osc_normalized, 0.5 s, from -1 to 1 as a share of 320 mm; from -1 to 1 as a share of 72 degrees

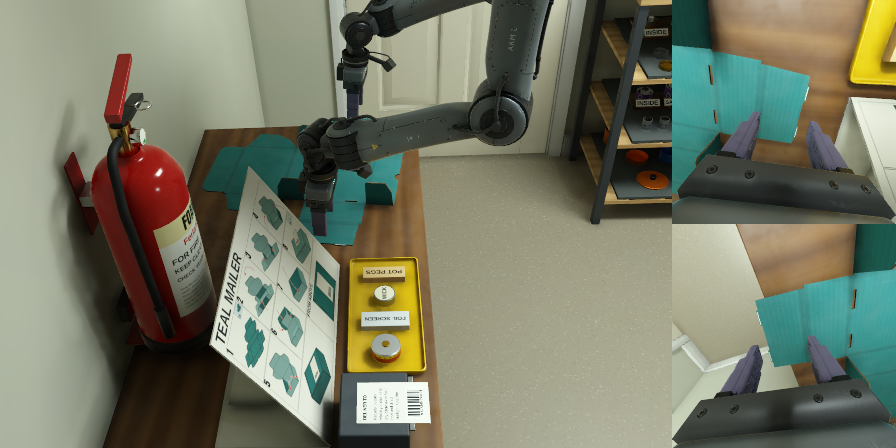R 396 -255 55, 6 6 -100, -1 100 6, 64. L 393 190 54, 5 -6 -100, 0 100 -6, 65. Base. Camera 99 1301 1025, 18 -74 -65, -98 -18 -7

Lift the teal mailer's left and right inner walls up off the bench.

[-0.004, -0.004, -0.108, 0.000, 0.045, -0.001, -0.35, -0.005, -0.010, -0.107, -0.002, 0.042, 0.000, -0.37, 0.000, 0.000, 0.000]
